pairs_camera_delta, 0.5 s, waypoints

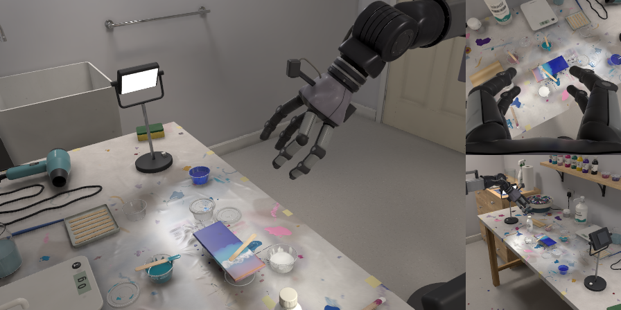R 82 -6 647, -60 74 31, -13 -47 87, 84, tips 18 -51 146, 18 50 147, -18 50 147, -18 -50 147. Camera 572, -7 -88 -48

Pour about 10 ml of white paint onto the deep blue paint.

position x=+4 y=+49 z=+27 rotation rx=-0.1 ry=-0.5 rz=+1.0 grip=+1 thumb thumb_x=+0 thumb_y=+0 thumb_z=+0 index index_x=+0 index_y=+0 index_z=+0 middle middle_x=+0 middle_y=+0 middle_z=+0 ring ring_x=+0 ring_y=+0 ring_z=+0
